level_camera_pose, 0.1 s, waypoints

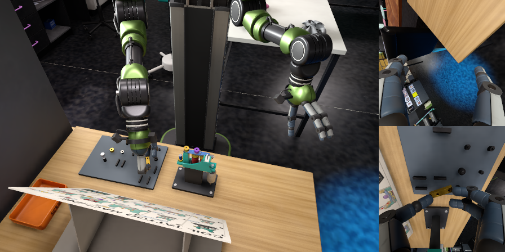R -117 638 456, 14 99 1, 7 -2 100, 29, tips 0 -24 128, 12 26 131, -12 19 129. L 342 525 480, 20 72 -66, -21 69 69, 126, tips 0 75 145, 12 -74 147, -12 -74 147. Base. Camera 1533, 1 72 69, 100 -1 0
R471660364514599501507498600029t500500500i500500500m500500500 L586631370520572434479569569126t500500500i500500500m500500500 B500500500

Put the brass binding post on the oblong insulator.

R474645363514599501507498600015t500505498i500494498
